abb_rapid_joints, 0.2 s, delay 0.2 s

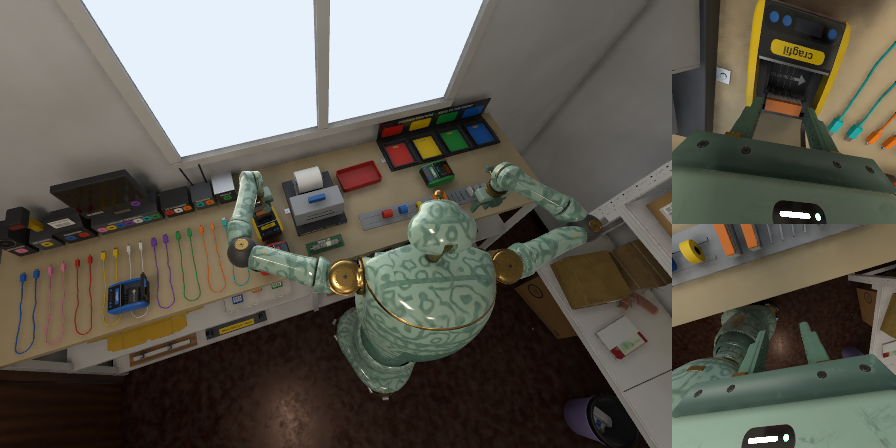R joints 119 76 -92 132 145 -122 87, 373 -317 998, 0 0 -100, 19 -98 0, 44. L joints 116 77 -114 84 -115 97 -2, 477 535 886, 0 -1 -100, -36 93 -1, 57. Torso joints 249. Base. Camera -188 318 2043, 45 -7 -89, -8 -100 3
T_ROB_R: MoveAbsJ [119.3,76.3,-92.0,131.6,145.1,-121.6,86.9], vmax, fine, tool0;
T_ROB_R: g_MoveTo 43.8;
T_ROB_L: MoveAbsJ [116.1,76.7,-113.9,84.3,-114.6,96.5,-1.7], vmax, fine, tool0;
T_ROB_L: g_MoveTo 57.4;
Set_torso [248.9];
Set_base [0.0,0.0,0.0];

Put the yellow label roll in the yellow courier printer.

T_ROB_R: MoveAbsJ [114.9,85.1,-87.3,126.8,146.3,-127.6,44.8], vmax, fine, tool0;
T_ROB_L: MoveAbsJ [124.3,75.7,-110.7,91.9,-120.3,111.4,-0.6], vmax, fine, tool0;
T_ROB_L: g_MoveTo 38.4;
Set_base [0.0,-0.1,0.0];
